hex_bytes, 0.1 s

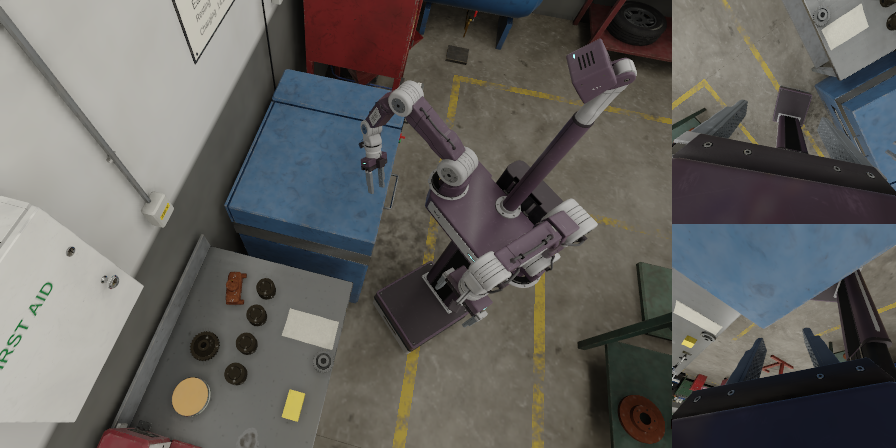R 213 1378 883, 15 83 -53, 72 27 64, 58. L 356 1039 290, 0 100 0, -51 0 86, 110. Camera 2526, 3 89 46, 100 -3 0

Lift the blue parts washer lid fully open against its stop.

83E8F881087582F8C07FE7FC7FC7FF800800800000
